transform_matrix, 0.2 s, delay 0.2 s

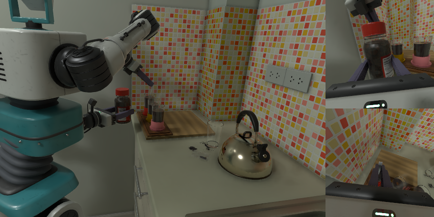R 627 -60 201, 63 -39 -67, -52 -85 0, 9. L 467 -21 87, 99 -16 0, -16 -99 0, 74. Base. Camera -332 -654 437, 84 45 -32, 48 -87 5
right matrix: 0.572 -0.524 0.631 0.627 -0.348 -0.852 -0.392 -0.060 0.743 0.004 -0.669 0.201; gripper: 0.009
left matrix: 0.000 -0.162 0.987 0.467 -0.001 -0.987 -0.162 -0.021 1.000 -0.001 -0.001 0.087; gripper: 0.074
base: 0.000 0.000 0.000

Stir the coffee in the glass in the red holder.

right matrix: 0.571 -0.522 0.634 0.609 -0.347 -0.853 -0.390 -0.051 0.744 0.003 -0.668 0.202; gripper: 0.000
left matrix: 0.001 -0.163 0.987 0.467 -0.001 -0.987 -0.163 -0.021 1.000 -0.001 -0.002 0.088; gripper: 0.064
